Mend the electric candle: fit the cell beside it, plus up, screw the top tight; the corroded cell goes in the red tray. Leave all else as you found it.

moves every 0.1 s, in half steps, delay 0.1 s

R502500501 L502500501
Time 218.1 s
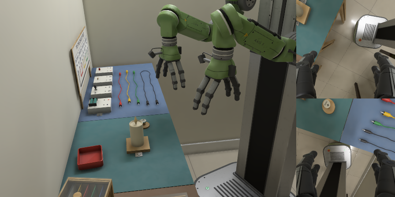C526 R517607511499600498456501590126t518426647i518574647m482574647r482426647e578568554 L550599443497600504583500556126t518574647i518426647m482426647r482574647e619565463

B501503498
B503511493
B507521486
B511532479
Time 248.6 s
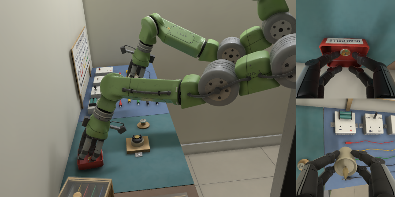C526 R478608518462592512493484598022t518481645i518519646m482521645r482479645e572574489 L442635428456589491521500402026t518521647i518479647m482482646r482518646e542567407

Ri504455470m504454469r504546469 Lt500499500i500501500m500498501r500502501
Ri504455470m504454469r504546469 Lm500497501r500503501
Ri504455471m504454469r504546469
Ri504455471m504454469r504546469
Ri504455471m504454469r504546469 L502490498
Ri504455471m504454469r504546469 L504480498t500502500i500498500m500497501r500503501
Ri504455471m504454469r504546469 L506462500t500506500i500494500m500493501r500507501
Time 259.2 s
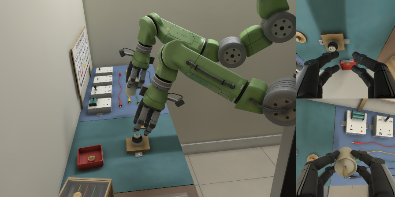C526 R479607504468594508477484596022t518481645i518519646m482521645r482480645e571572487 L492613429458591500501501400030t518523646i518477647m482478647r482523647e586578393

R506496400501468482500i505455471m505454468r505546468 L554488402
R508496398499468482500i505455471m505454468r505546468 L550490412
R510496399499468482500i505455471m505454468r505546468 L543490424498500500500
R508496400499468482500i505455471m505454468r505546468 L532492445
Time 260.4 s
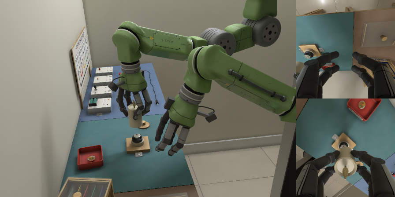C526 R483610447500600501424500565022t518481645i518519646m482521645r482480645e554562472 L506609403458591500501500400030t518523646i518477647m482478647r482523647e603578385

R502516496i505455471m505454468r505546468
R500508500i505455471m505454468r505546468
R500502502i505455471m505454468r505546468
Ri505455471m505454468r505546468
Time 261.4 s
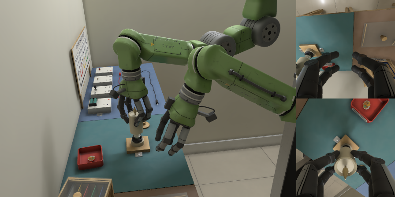C526 R483614446500600500424500565022t518481645i518519646m482521645r482480645e555563472 L506609403458591500501500400030t518523646i518477647m482478647r482523647e603578385

Ri505455471m505454468r505546468
R502498500i505455471m505454468r505546468
Ri505455471m505454468r505546468
R502502500500498500500i505455471m505454468r505546468
R502512500500492500500i505455471m505454468r505546468
R502520500500488502500i505455471m505454468r505546468
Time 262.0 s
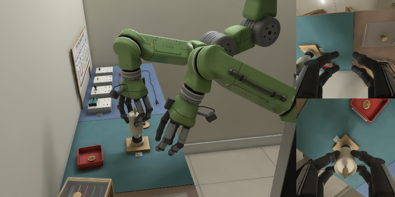C526 R483614446500600500423500564022t518481645i518519646m482521645r482480645e555564472 L506609403458591500501500400030t518523646i518477647m482478647r482523647e603578385

R502524500500486502500i505455471m505454468r505546468
R502522500500486500500i505455471m505454468r505546468
R502518500500488500500i505455471m505454468r505546468
R502514502500490500500i505455471m505454468r505546468
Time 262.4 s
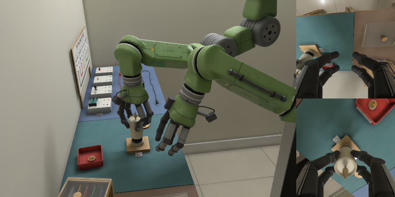C526 R483619446500600500417500556022t518481645i518519646m482521645r482480645e555566472 L506609403458591500501500400030t518523646i518477647m482478647r482523647e603578385

R502510502i505455471m505454468r505546468
R502508500500496500500i505455471m505454468r505546468
R502506500i505455471m505454468r505546468
R502504500i506455471m505454468r505546468
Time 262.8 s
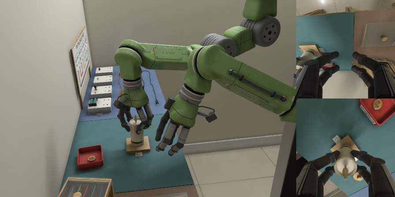C526 R483622446500600500414500552022t518481645i518519646m482521645r482480645e555566473 L506609403458591500501500400030t518523646i518477647m482478647r482523647e603578385

Ri506455471m505454468r505546468
Ri506455471m505454468r505546468
Ri506455471m505454468r505546468
Ri506455471m505454468r505546468
R502500500500512500500i506455471m505454468r505546468
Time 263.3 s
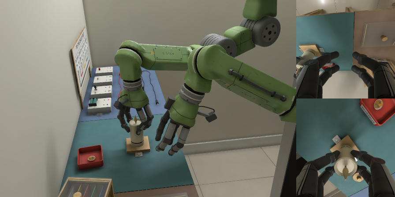C526 R483622446500600500414500552022t518481645i518519646m482521645r482480645e555566473 L506609403458591500501500400030t518523646i518477647m482478647r482523647e603578385

R502500500500538500500i506455471m505454468r505546468
R502500502502566500500i506455471m505454468r505546468
R502500502502590500500i506455471m505454468r505546468
R502500500500602500500i506455471m505454468r505546468
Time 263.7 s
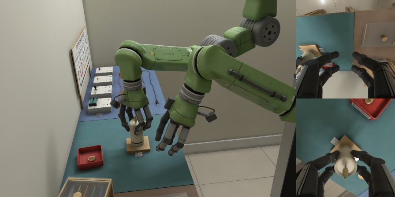C526 R483622446500600500445500583022t518481645i518519646m482521645r482480645e555568473 L506609403458591500501500400030t518523646i518477647m482478647r482523647e603578385

R504500500500606500500i506455471m505454468r505546468
R504500500500606500500i506455471m505454468r505546468
R504500500502608500500i506455471m505454468r505546468
R504500500502608500500i506455471m505454468r505546468
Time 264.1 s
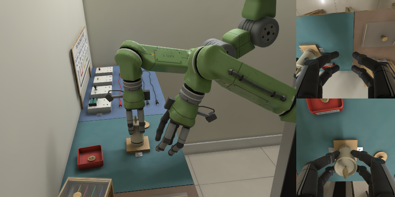C526 R483622446499600500510500600022t518481645i518519646m482521645r482480645e555571472 L506609403458591500501500400030t518523646i518477647m482478647r482523647e603578385

R502500500500606500500i506455471m505454468r505546468
R502500500500606500500i506455471m505454468r505546468
R502500500500608500500i506455471m505454468r505546468
R502500498500608500500i506455471m505454468r505546468
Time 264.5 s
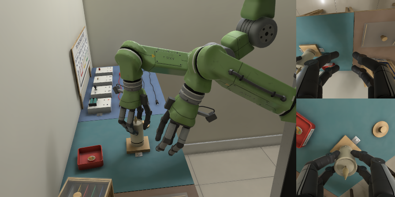C526 R483622446499600500583500555022t518481645i518519646m482521645r482480645e555574472 L506609403458591500501500400030t518523646i518477647m482478647r482523647e603578385

R502500498500608500500i506455471m505454468r505546468
R502500498498606500500i506455471m505454468r505546468
R502500498498606500500i506455471m505454468r505546468
R502500498500608500500i506455471m505454468r505546468
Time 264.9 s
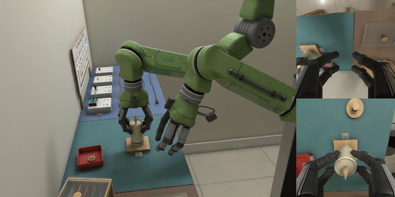C526 R483622446499600500599501489022t518481645i518519646m482521645r482480645e554577472 L506609403458591500501500400030t518523646i518477647m482478647r482523647e603578385

R502500498500606500500i506455471m505454468r505546468
R500500500498606500500i506455471m505454468r505546468 Le502490500
R500500500498606500500i506455471m505454468r505546468
R500500500500608500500i506455471m505454468r505546468
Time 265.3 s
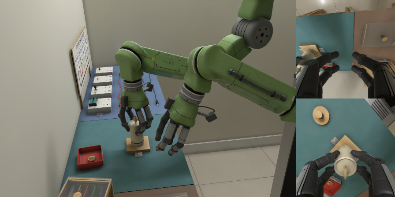C526 R483622446500600500563500422022t518481645i518519646m482521645r482480645e553580472 L506609403458591500501500400030t518523646i518477647m482478647r482523647e603577385

R500500500500608500500i506455471m506454468r505546468
R500500500500608502500i506455471m506454468r505546468
R500500500500606502500i506455471m506454468r505546468
R500500500500606502500i506455471m506454468r505546468
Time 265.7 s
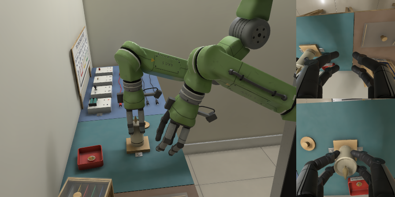C526 R483622446500600501489501401022t518481645i518519646m482521645r482480645e552582471 L506609403458591500501500400030t518523646i518477647m482478647r482523647e603577385

R500500500498606500500i506455471m506454468r506546468
R500500500500608502500i506455471m506454468r506546468
R500500502500608502500i506455471m506454468r506546468
R502500502500606502500i506455471m506454468r506546468
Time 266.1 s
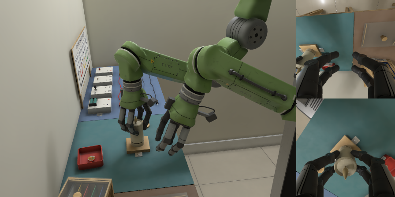C526 R483623446500600500421500438022t518481645i518519646m482521645r482480645e552585471 L506609403458591500501500400030t518523646i518477647m482478647r482523647e603577385

R502500502500606500500i506455471m506454468r506546468
R502500502500608500500i506455471m506454468r506546468
R502500502500608500500i506455471m506454468r506546468
R502500502502598502500i506455471m506454468r506546468
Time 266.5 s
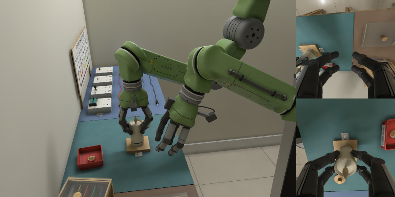C526 R483623446500600500401500512022t518481645i518519646m482521645r482480645e551586471 L506609403458591500501500400030t518523646i518477647m482478647r482523647e603577385

R502500500502582500500i506455471m506454468r506546468
R502500502500558500500t499518493i503472487m503471486r503529486
R502500502500530500500t500502499i500497499m500497499r500503499
Rt500499500i500501500m500501500r500499500
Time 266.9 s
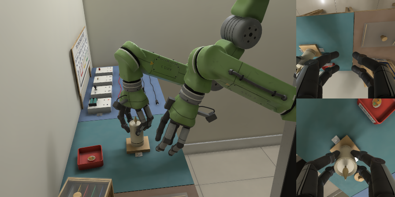C526 R483623446500600500421500562024t519480646i518520646m482522646r482478646e551587471 L506609403458591500501500400030t518523646i518477647m482478647r482523647e603577385

Rt500499500i500501500
Rt500499500i500501500m500501500r500499500
Rt500498500i500502500m500501500r500499500
Rt499493500i500508500m500506500r500494500
R502500500500490500500t499491500i500509500m500507500r500493500
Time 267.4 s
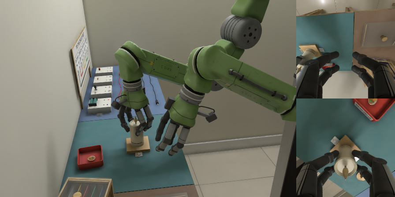C526 R483623446500600500422500562030t519477646i518523646m482524646r482476646e551587471 L506609403458591500501500400030t518523646i518477647m482478647r482523647e603577385

R502498500500464500500t499493501m500505501r500494501
R502496500500436500500t500498501i500502501m500501501r500498501
R502498500500412500500
R502498500500400500500i500499500
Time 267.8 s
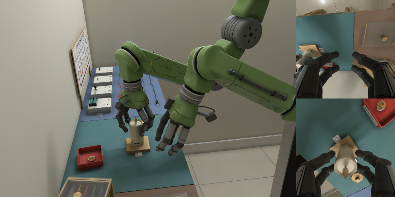C526 R483623446500600500406500533045t518470647i518530647m482530647r482470647e551586471 L506609403458591500501500400030t518523646i518477647m482478647r482523647e603577385

R502498502500394500500
R502498502500394500500
R502498500500394500500
R502498500500392500500
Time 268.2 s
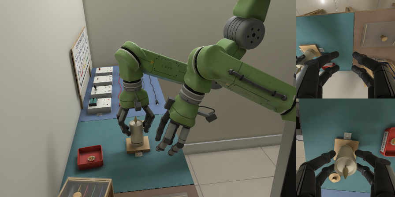C526 R483623446500600501409500458043t518470647i518529646m482529647r482470647e552585471 L506609403458591500501500400030t518523646i518477647m482478647r482523647e603577385

R502498500500392500500
R502498500500394500500
R502498500500394500500
R500498502500394500500
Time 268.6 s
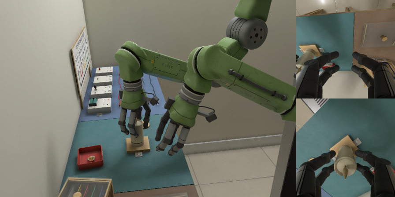C526 R483623446500600501466501406043t518470647i518529646m482529647r482470647e552583471 L506609403458591500501500400030t518523646i518477647m482478647r482523647e603577385

R502498502500394500500
R502498500500392500500
R502498500500392500500
R502498500500392500500
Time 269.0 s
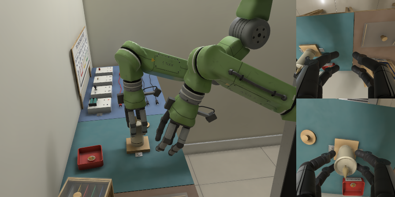C526 R483622446500600500552500415043t518470647i518529646m482529647r482470647e553581472 L506609403458591500501500400030t518523646i518477647m482478647r482523647e603577385

R502498502500394500500
R502498500500394500500
R502498500500392500500
R502498500500394500500
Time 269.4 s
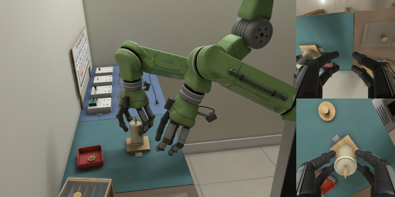C526 R483622446500600500594500467043t518470647i518529646m482529647r482470647e553578472 L506609403458591500501500400030t518523646i518477647m482478647r482523647e603577385

R502500502500394500500
R502498502500392500500
R502498500500392500500
R500498500500394500500
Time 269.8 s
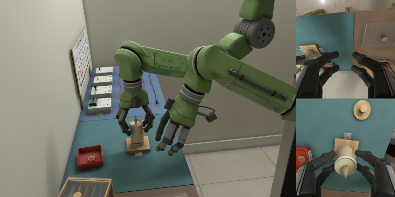C526 R483622446500600500590500544043t518470647i518529646m482529647r482470647e554575472 L506609403458591500501500400030t518523646i518477647m482478647r482523647e603577385

R502498500500394500500
R502498502500394500500
R502498500500392500500
R502498500500392500500
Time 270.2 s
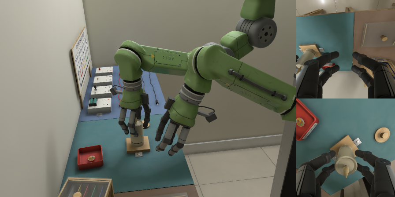C526 R483622446500600501532499595043t518470647i518529646m482529647r482470647e554572472 L506609403458591500501500400030t518523646i518477647m482478647r482523647e603577385

R502498500498394500500
R502498500498394500500
R502498502500392500500
R502498502500400500500
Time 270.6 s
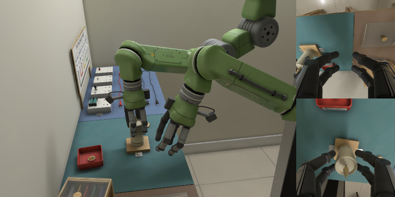C526 R483622446500600500456500590043t518470647i518529646m482529647r482470647e555569472 L506609403458591500501500400030t518523646i518477647m482478647r482523647e603577385

R502500500500416500500
R502500500500440500500t500505500i500496500m500495500r500505500
R502498500500468500500i500495500
Rt500505500m500495500r500505500
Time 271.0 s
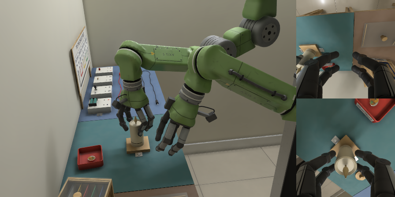C526 R483622446500600500416500554039t518473647i518528646m482527647r482472647e555566473 L506609403458591500501500400030t518523646i518477647m482478647r482523647e603577385

Rt500505500i500495500m500495500r500505500
R502498502500500500500t500505500i500495500m500495500r500505500
Rt500505500i500495500m500499500r500505500
Rt500505499i500494499m500493498r500507498
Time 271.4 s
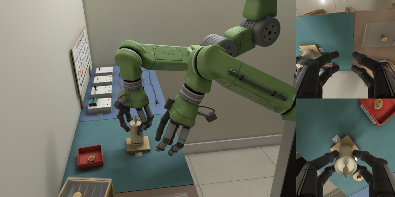C526 R483622446500600500414500552030t518477647i518523647m482523647r482477647e555565473 L506609403458591500501500400030t518523646i518477647m482478647r482523647e603577385

R502500500t500519492i500474489m500473488r500527488
Rt500531484i500458476m500456475r500543475
R502498500500510500500t500535480i500453469m500452469r500547469
R502496500500536500500
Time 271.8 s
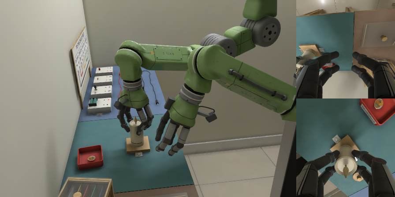C526 R483622446500600501416500554024t519481646i518521646m482520646r482480646e555566473 L506609403458591500501500400030t518523646i518477647m482478647r482523647e603577385

R502496500500562502500t499533481
R502496500500588502500
R502496500500604500500t498532482
R500496500498610500500
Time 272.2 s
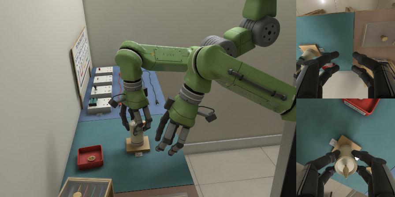C526 R483622446500600501452499588023t520481645i518521646m482520646r482480646e555568472 L506609403458591500501500400030t518523646i518477647m482478647r482523647e603577385

R502496500500610502500
R502496500500610502500
R502496500500612500500
R502496500500610500500
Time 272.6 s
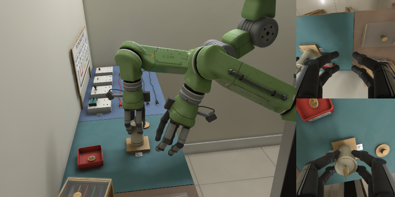C526 R483622446500600500530500595023t519481645i518521646m482520646r482480646e555572472 L506609403458591500501500400030t518523646i518477647m482478647r482523647e603577385

R502496500500610502500
R502496500500610502500
R502496500500610500500
R502496500500610500500
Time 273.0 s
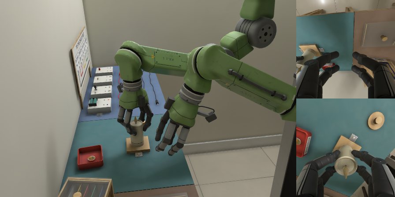C526 R483622446500600500590500544023t519481645i518521646m482520646r482480646e554575472 L506609403458591500501500400030t518523646i518477647m482478647r482523647e603577385

R502496500502610500500
R502496500502612500500
R502496500500612502500
R502496500500610502500
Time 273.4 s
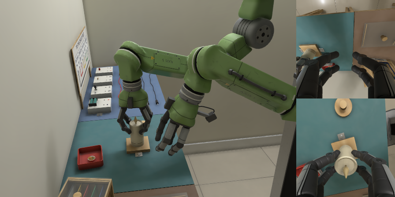C526 R483623446500600500593500464023t519481645i518521646m482520646r482480646e554578472 L506609403458591500501500400030t518523646i518477647m482478647r482523647e603577385

R502496500500610500500
R502496500500610500500
R502496500500610500500
R502496500500610500500
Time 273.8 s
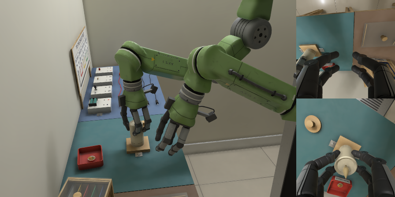C526 R483623446500600500538500408023t519481645i518521645m482520646r482480646e553581472 L506609403458591500501500400030t518523646i518477647m482478647r482523647e603577385

R502496500500610500500
R502496500500610500500
R502496500500612500500
R502496500500610498500i501454470m501454470r501546471
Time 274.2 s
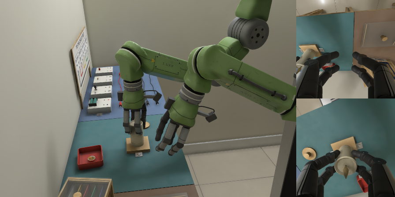C526 R483623446499600500459500409023t519481645i518521645m482520646r482480646e553584472 L506609403458591500501500400030t518523646i518477647m482478647r482523647e603577385

R502496500500610500500i501454470m501454470r501546471
R502496500500610500500i501454470m501454470r501546470
R502496500500610500500i501454470m501454470r501546470
R502496500500610500500i501454470m501454470r501546470
